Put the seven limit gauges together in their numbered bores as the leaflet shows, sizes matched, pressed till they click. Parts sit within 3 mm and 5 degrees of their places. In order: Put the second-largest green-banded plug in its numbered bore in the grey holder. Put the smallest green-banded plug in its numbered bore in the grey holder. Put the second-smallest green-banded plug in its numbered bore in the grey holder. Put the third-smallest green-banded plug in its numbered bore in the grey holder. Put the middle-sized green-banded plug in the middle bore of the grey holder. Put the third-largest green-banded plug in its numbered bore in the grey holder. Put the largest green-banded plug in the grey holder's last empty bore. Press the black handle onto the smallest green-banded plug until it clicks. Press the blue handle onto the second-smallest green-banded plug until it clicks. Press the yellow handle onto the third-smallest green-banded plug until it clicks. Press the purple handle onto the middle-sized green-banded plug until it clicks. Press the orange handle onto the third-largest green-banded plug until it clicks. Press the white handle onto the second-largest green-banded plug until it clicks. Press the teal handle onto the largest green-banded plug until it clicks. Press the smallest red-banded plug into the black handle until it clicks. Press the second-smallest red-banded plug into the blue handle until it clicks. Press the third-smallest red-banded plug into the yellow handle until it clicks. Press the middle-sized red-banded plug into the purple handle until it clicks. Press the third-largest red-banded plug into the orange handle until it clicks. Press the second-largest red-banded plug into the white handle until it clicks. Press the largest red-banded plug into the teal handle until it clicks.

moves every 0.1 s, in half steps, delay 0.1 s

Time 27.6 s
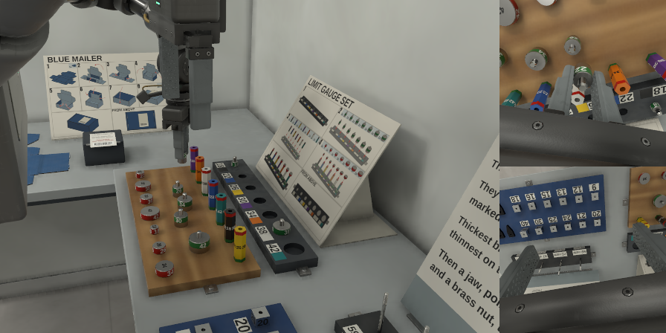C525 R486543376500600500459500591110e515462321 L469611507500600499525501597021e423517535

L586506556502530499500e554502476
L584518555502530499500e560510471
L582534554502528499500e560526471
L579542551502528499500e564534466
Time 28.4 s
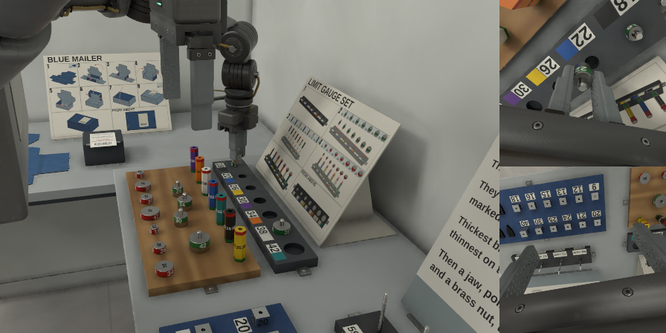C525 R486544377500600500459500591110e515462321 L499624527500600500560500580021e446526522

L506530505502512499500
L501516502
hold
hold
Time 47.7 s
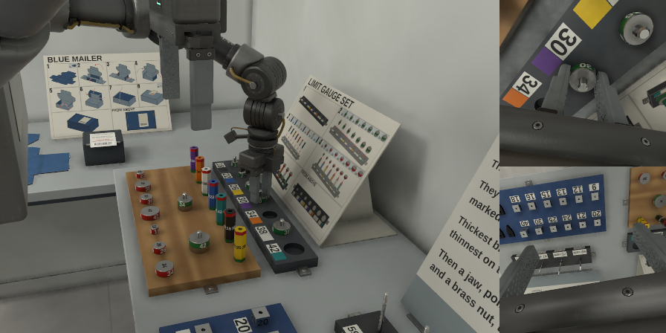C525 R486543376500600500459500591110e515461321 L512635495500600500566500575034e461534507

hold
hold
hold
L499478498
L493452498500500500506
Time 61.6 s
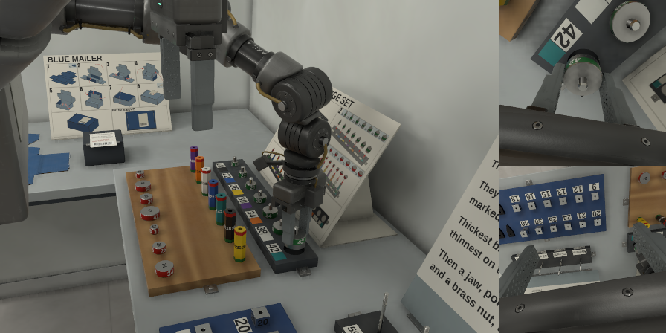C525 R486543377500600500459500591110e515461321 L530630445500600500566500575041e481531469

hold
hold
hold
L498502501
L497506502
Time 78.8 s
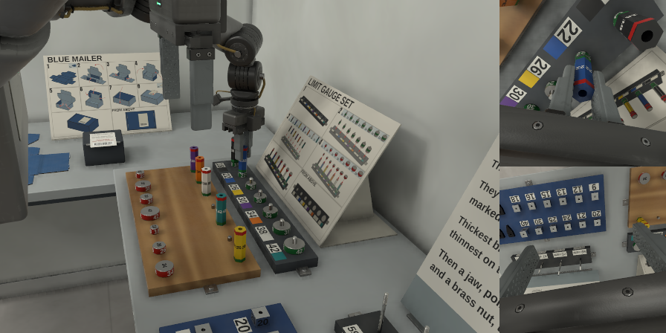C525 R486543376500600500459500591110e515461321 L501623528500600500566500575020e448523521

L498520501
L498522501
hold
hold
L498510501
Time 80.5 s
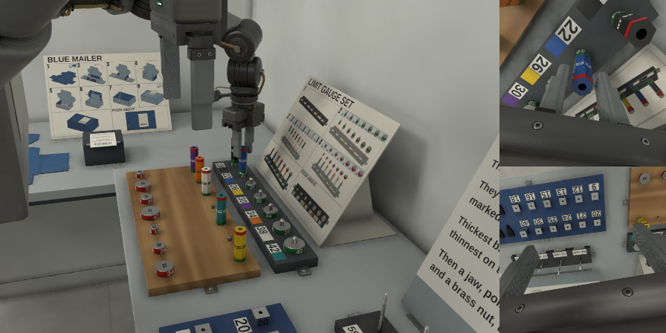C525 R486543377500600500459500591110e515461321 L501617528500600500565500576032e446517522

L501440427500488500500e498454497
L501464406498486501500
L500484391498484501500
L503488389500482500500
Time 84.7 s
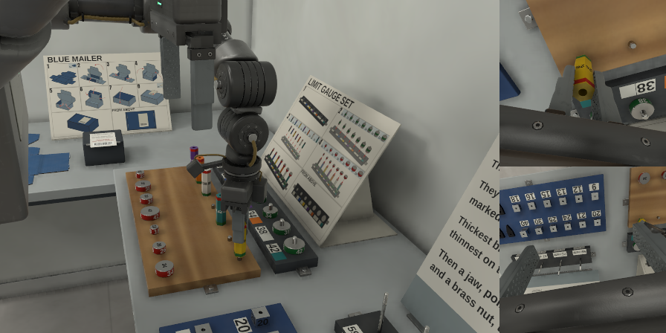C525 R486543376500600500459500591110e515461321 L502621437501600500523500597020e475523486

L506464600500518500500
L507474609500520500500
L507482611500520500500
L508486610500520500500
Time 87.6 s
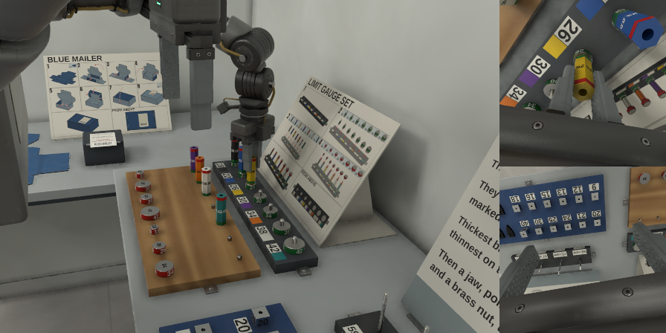C525 R486543376500600500459500591110e514461321 L507623512500600500566500575020e454521516

L500522500
L500520500
hold
hold
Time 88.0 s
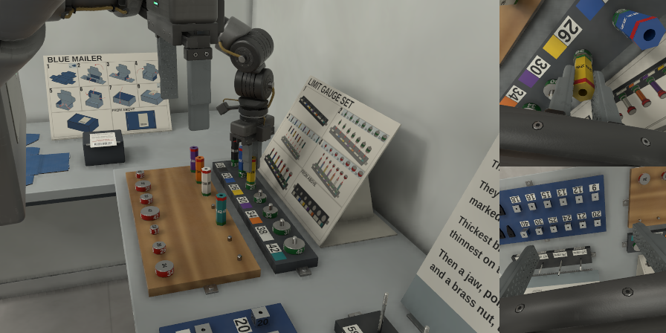C525 R486543376500600500459500591110e514461321 L507623511501600500566499575020e454522515

L498510501
L498502501498500501512
hold
hold
L499500498
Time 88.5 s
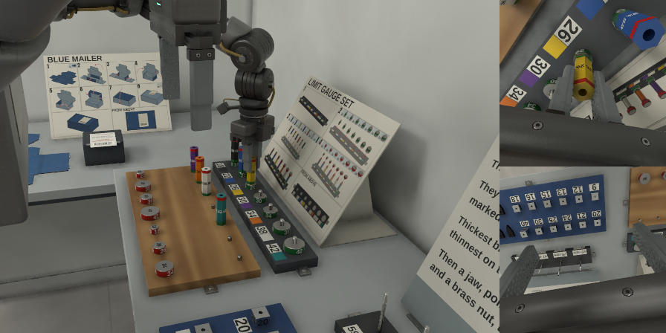C525 R486543377500600500459500591110e514462320 L507623512500600499566500575032e454522516

hold
hold
hold
hold
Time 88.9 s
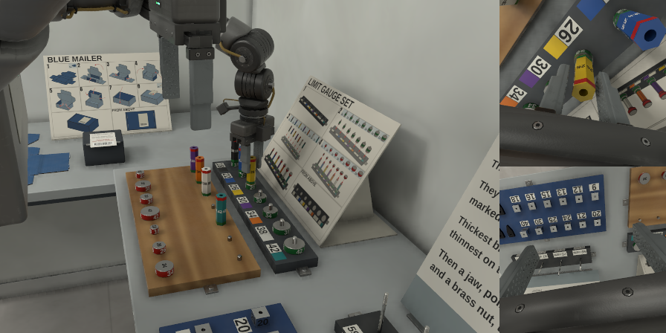C525 R486543376500600500459500591110e514461320 L507623511500600500566500575032e454522516

L500478500
L495454504
L476440515502492499500
L450442529500484500503
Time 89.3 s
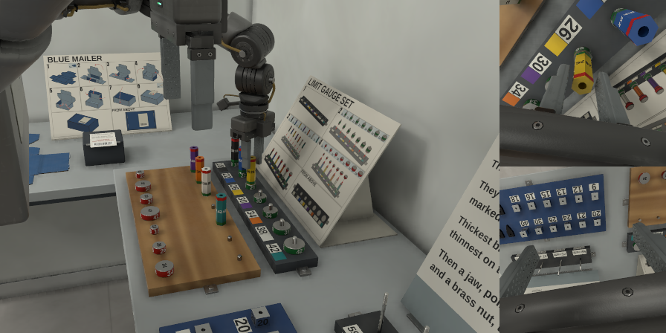C525 R486543377500600500459500591110e514461320 L506617512500600500566500575032e451517518

L429458545500478500500
L417474553500472500500e420476553
L411490555498468501500
L411498555498468501500
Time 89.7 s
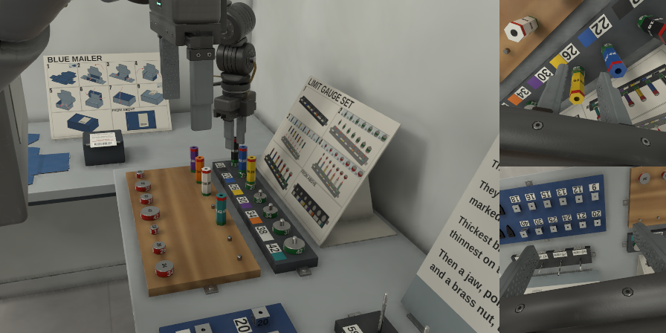C525 R486543377500600500459500591110e515461321 L491609521501600500552499586035e435512529

L413508554500468503500
L416514551501470502500
L430524543500472500500
L446530534500474500500
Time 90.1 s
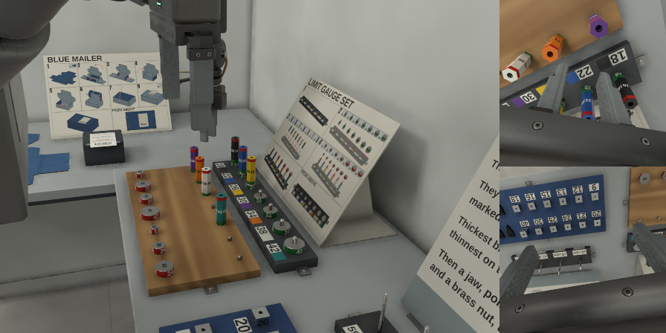C525 R486543376500600500459500591110e515461321 L474611532500600500532500595035e418514536

L468530521500480500500
L484524509500488500500
L494514502
hold
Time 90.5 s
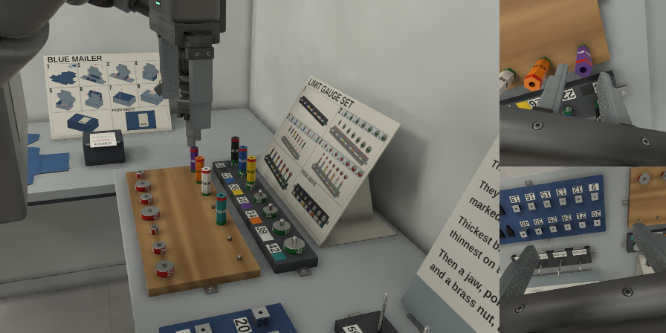C525 R486543377500600500459500591110e515461321 L468617536501600500519500598035e414518538

hold
hold
L500508500
L502516499e509500499
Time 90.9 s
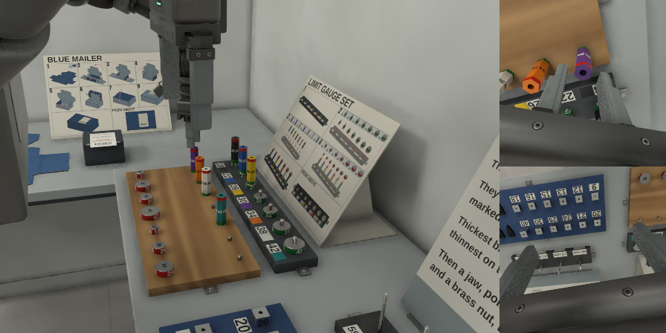C525 R486543377500600500459500591110e515461321 L468617535501600500520500598035e414518538

Re501500502 L502530499
L502538499
L498540501
L501528502
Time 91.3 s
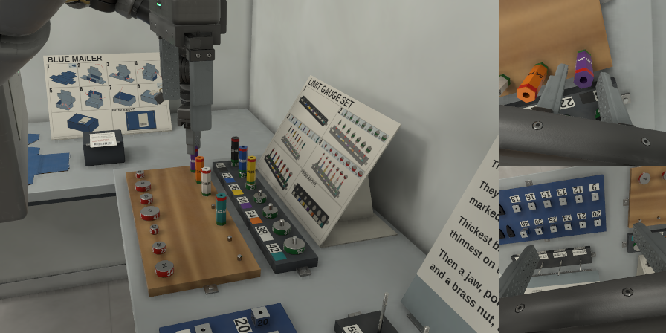C525 R486543376500600500459500591110e515461321 L468624535500600500520500598035e416521537

L500520500
L500510500
hold
hold
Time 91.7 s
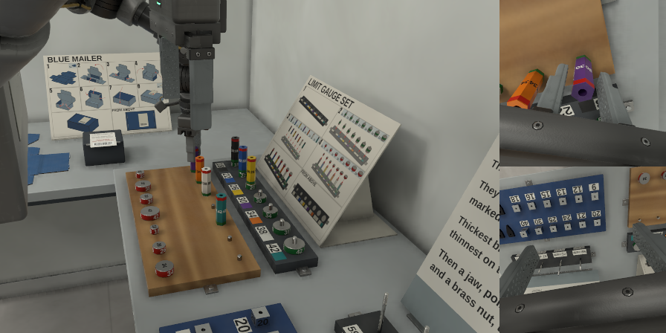C525 R486543377500600500459500591110e515461321 L468627536500600500520500598035e417523537

L499500498501500502465
hold
hold
hold
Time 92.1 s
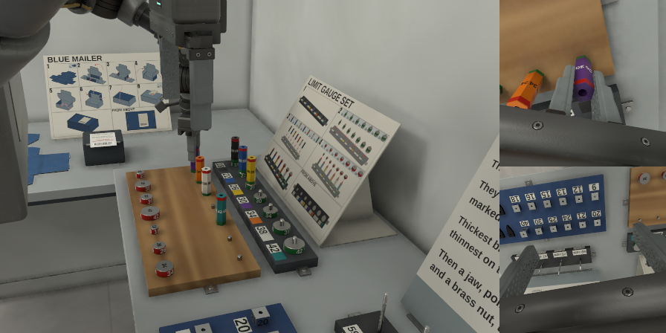C525 R486543377500600500459500591110e515461321 L468627535500600500520500598020e418523537

hold
hold
L502476499499504498500
L505454496500510500500
L525438477500516500500e514458495
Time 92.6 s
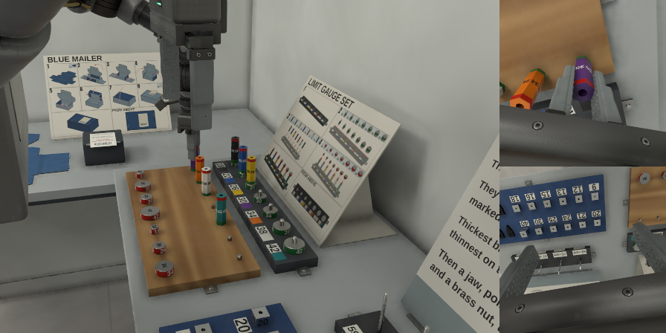C525 R486543377500600500459500591110e515461321 L468623535500600500523500597020e416521537

L546440454500520500500
L566450437500522500500
L575464430501522502500
L579476428501522502500
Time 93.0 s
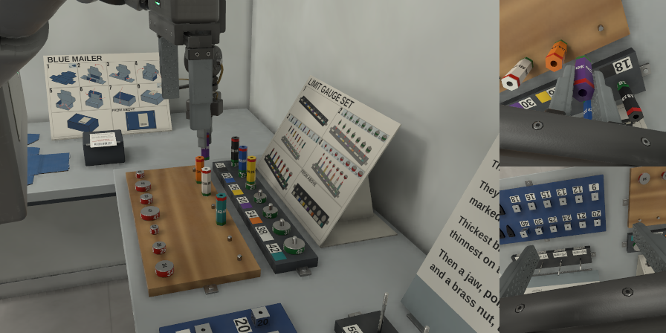C525 R486543376500600500459500591110e515461321 L480613524500600500537500593020e427514533

L579482428498522501500e583484454
L579488428497522500500
L579494428499522498500
L579502425502522499500
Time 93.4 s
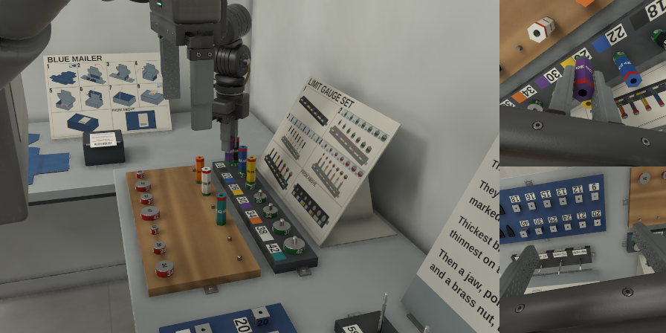C525 R486543377500600500459500591110e515461321 L496610510500600500551500586020e444513523

L577510426502522499500
L567520439500520500500
L550526454499518498500
L529528472499512498500
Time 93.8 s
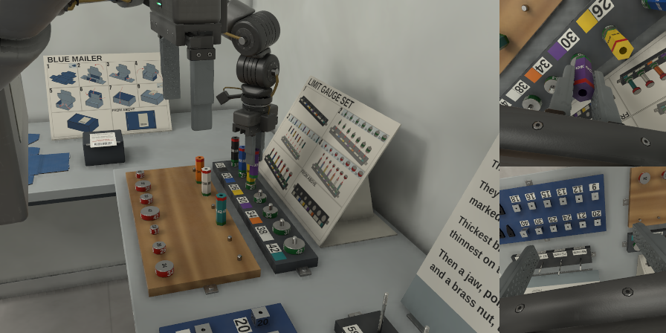C525 R487543376500600500459500591110e515461321 L510614497500600500563500578020e458516512

L513524488499508498500
L503514498500504500500
hold
hold
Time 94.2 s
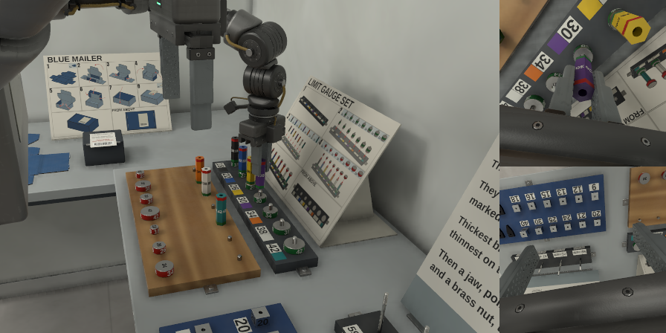C525 R486543377500600500459500591110e515461321 L512617495500600500566500575020e460519509

hold
L500504500
L500510500
L500514500
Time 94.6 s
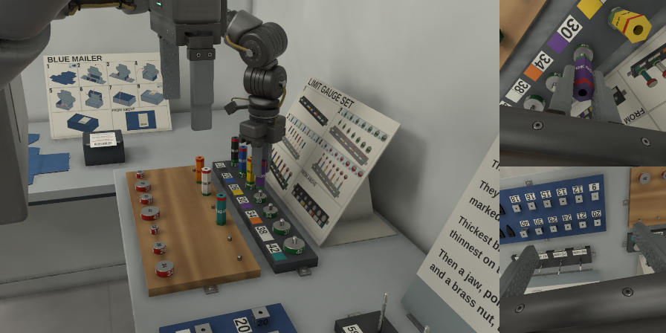C525 R486543376500600500459500591110e515461321 L512618495500600500566500575020e460519509

L500514500e505500496
L500516500e505504496
L500518500
L499520498
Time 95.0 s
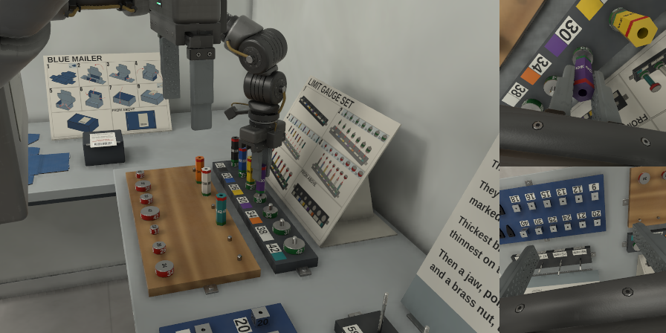C525 R486543376500600500459500591110e515461321 L512622495500600500566500575020e461521508

L500518500
L500516500
L500522500
hold
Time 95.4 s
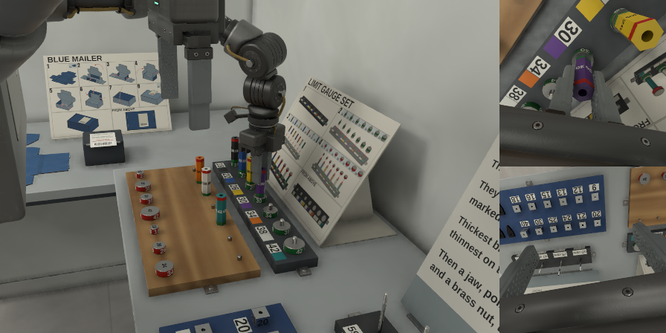C525 R486543376500600500459500591110e515461321 L512623495500600500566500575020e461522508

hold
L500510500
L500502500500500500512
hold
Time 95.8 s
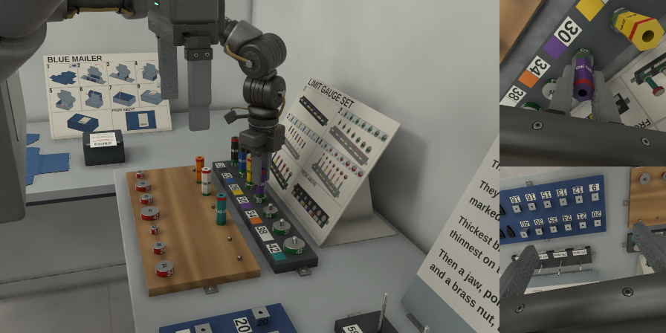C525 R486543376500600500459500591110e515461321 L512623495500600500566500575020e461522508

hold
L497500500
hold
hold
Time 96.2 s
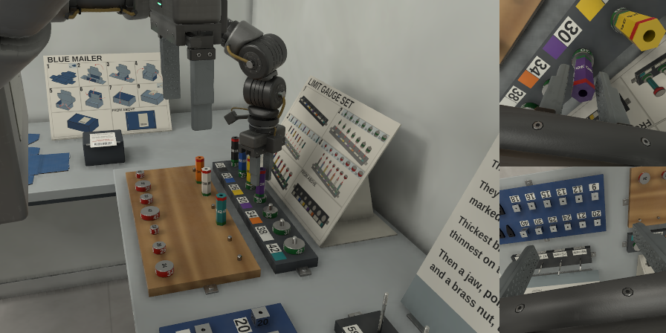C525 R486543376500600500459500591110e515461321 L512623495500600500566500575032e461522508

hold
hold
L500478500
L497456502
L476440515500494500500
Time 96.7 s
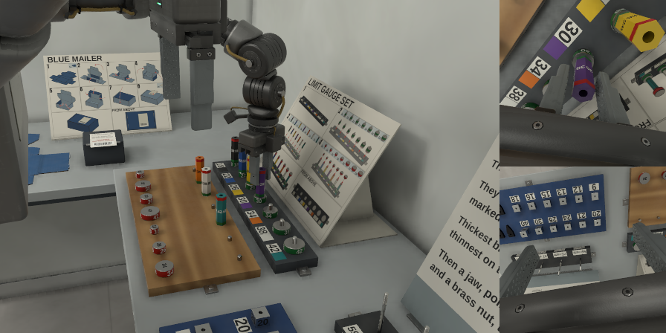C525 R486543377500600500459500591110e515461321 L512620495500600500566500575032e460519509

L450444529500486500503
L430458543500476500500e435466560
L417474553498470501500e426476561
L414490555498468501500
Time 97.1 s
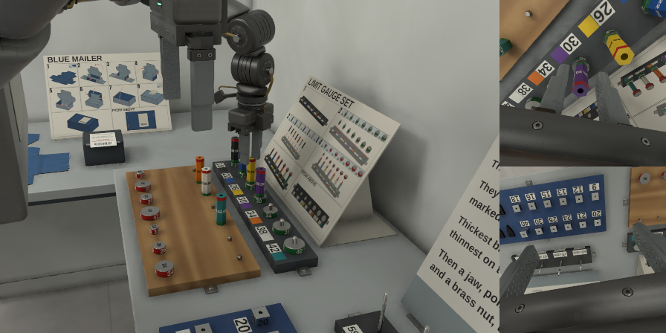C525 R486543376500600500459500591110e515461321 L502610502501600500556499583035e448512520

L413498554500468500500
L414506552501470502500
L416514551500470503500
L430524543498472501500
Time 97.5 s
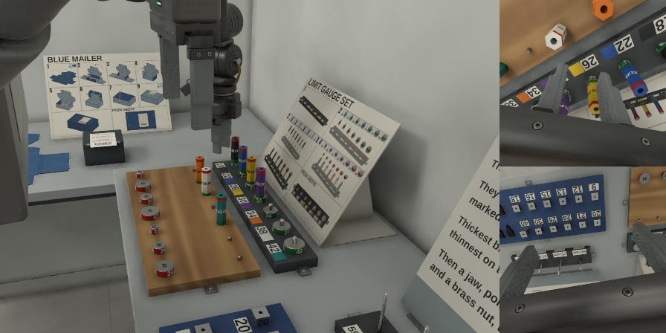C525 R486543377500600500459500591110e515461321 L484610513500600501537499593035e431513531

L445530533500474500500
L467530519500482500500
L484524509500488500500e492506503
L495514504e500500500
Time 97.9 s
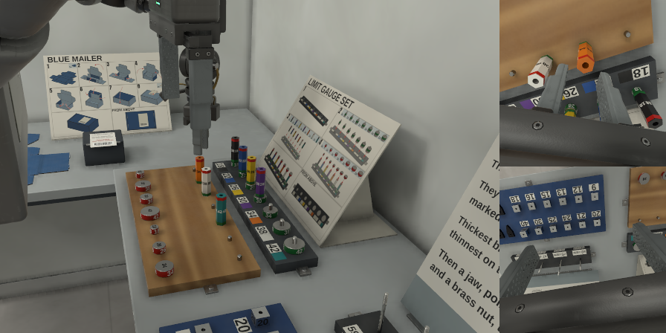C525 R486543377500600500459500591110e515461321 L474616519500600500521500598035e423517535

Le500502500
hold
hold
L500508500
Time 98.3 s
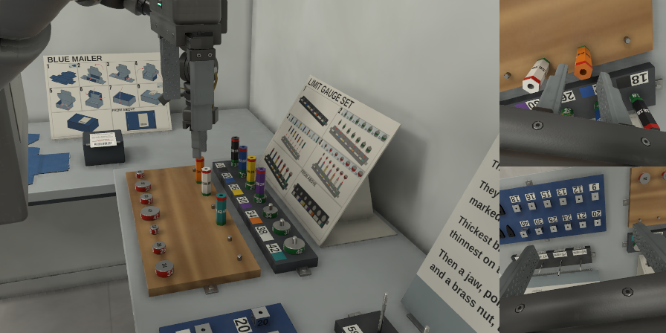C525 R486543376500600500459500591110e515461321 L474617519500600500520500598035e423517535

L500516500
L502530499
L502538499
L499538498
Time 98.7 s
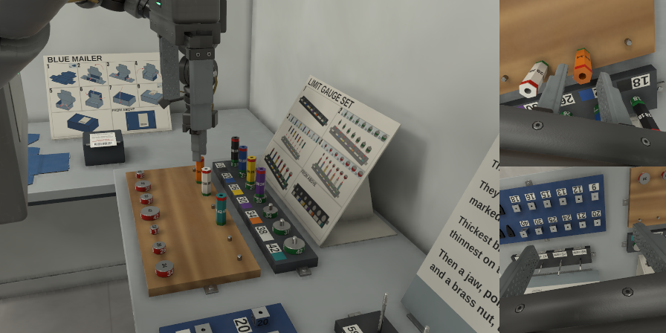C525 R486543376500600500459500591110e515461321 L474621519500600500520500598035e424521534

L498530501
L500520500
L500510500
L500504500
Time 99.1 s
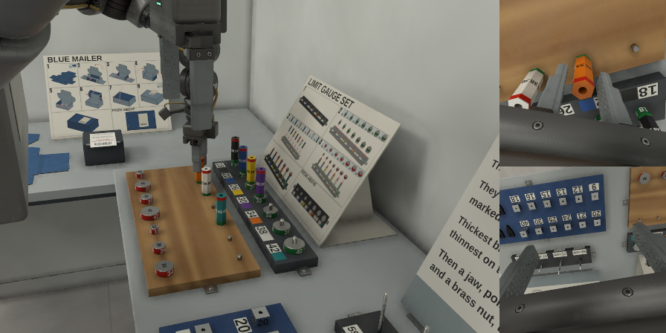C525 R486543377500600500459500591110e515461321 L474627519500600500520500598035e425524534

hold
hold
L499500498500500500465
hold
hold
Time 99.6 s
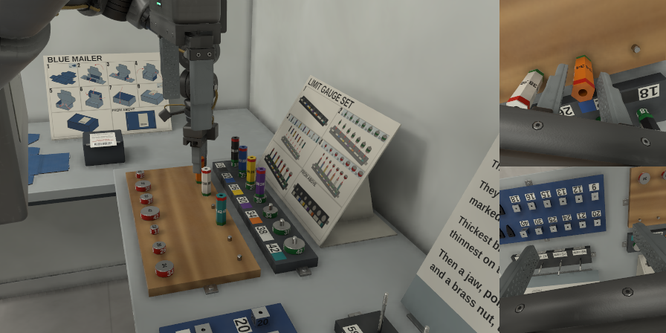C525 R486543377500600500459500591110e515461321 L474628519500600500520500598035e425524534

hold
hold
hold
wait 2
L500476500500504500500
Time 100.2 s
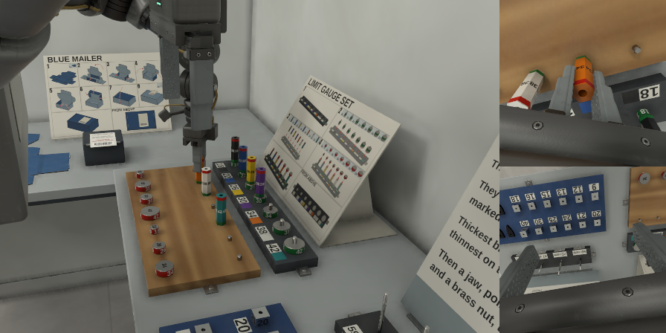C525 R486543377500600500459500591110e515461321 L474628519500600500520500598020e425524534

L505452496500510500500
L524434478500516500500e517454493
Re500500500 L545434457501520502500
L567446439501522502500
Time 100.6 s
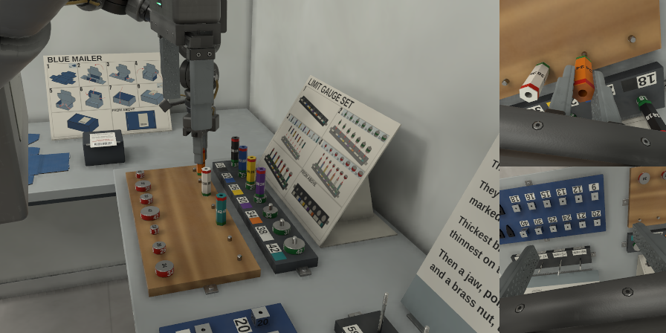C525 R486543377500600500459500591110e515461321 L476618516501600500528500596020e428516533

L574464429501522502500e577478456
L582472426500522500500e584476446
L579484428500522500500
L577492426499522498500
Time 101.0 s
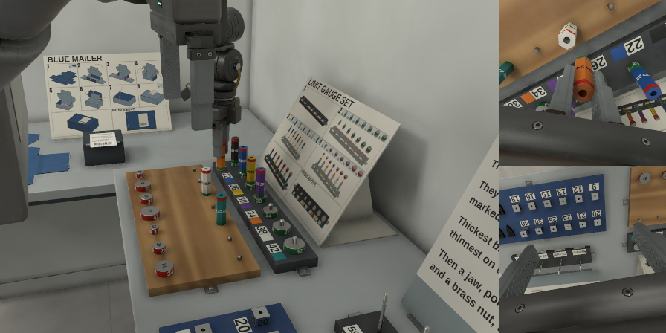C525 R486544376500600500459500591110e514462320 L492611502500600501542500591020e445513522

L579496425499522498500
L580506427500522500500
L580512427500522500500
L569522438500520500500e563514430
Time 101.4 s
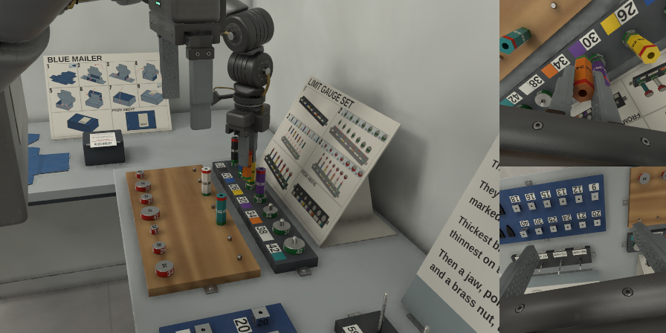C525 R486543377500600500459500591110e514462320 L508611487500600500556500583020e461515508

L549530452499516498500e547518439
L528530474500512497500e527516463
L512526489502508499500e514520482
L505510496
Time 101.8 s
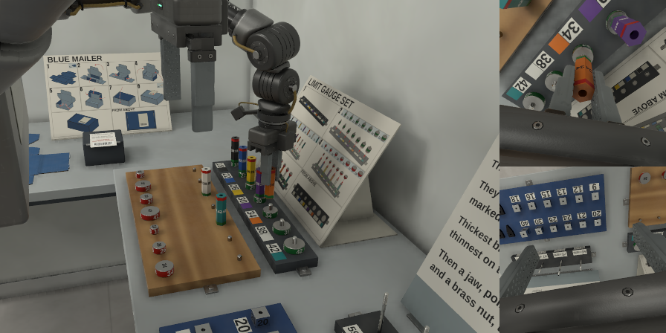C525 R487543376500600500459500591110e515461321 L518616479500600500565500576020e468518499

L499508498500502500500
hold
hold
L500502500
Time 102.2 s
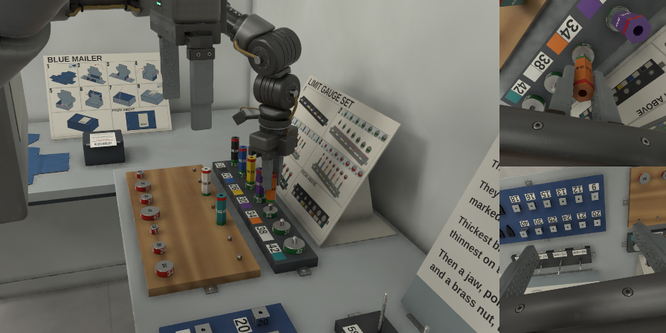C525 R486543377500600500459500591110e515461321 L518618478500600500566500575020e468519499

L498508501
L498512501
L500514500
L500516500
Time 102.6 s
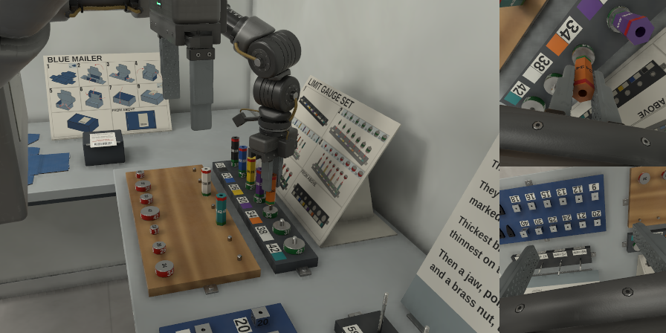C525 R486543377500600500459500591110e515461321 L518619479500600500566500575020e468520499

L500518500
L500520500
L500520500
L500516500
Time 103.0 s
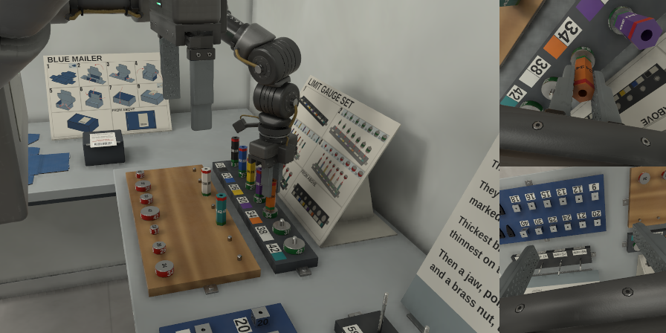C525 R486543376500600500459500591110e515461321 L518623479500600500566500575020e469523498

L500518500
L500520500
L500520500498500501500
hold
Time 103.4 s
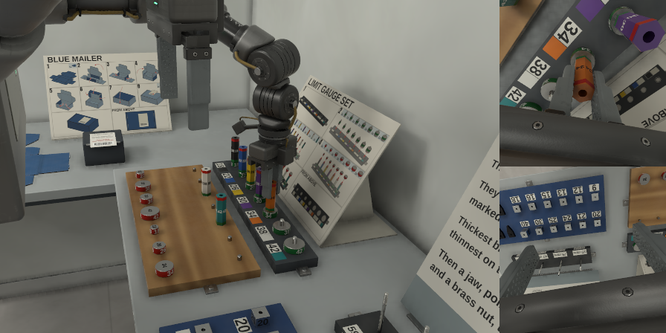C525 R486543376500600500459500591110e515461321 L518623479500600501566499575020e469523498

hold
L500510500
L500502500500500500512
hold
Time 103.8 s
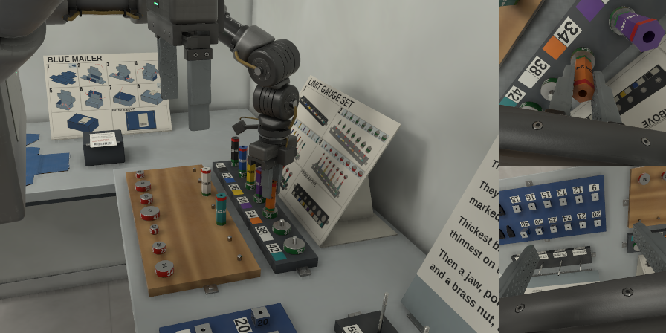C525 R486543376500600500459500591110e515461321 L518623479500600500566500575020e468523498

L500500500
hold
hold
hold
